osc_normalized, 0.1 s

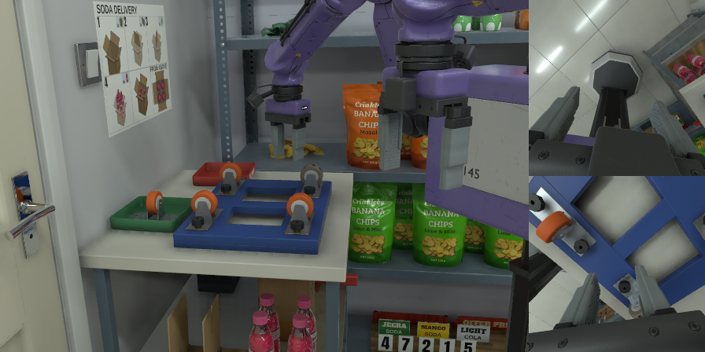R 226 -486 158, 1 0 -100, 31 -95 0, 47. L 356 47 265, 0 0 -100, 0 -100 0, 94. Base. Camera 822 514 447, -45 -85 -28, -88 48 -3

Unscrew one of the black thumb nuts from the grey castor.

[-0.084, -0.031, -0.034, 0.002, 0.000, -0.288, 0.13, 0.000, 0.000, 0.000, 0.000, 0.000, 0.000, -1.00, 0.000, 0.000, 0.000]
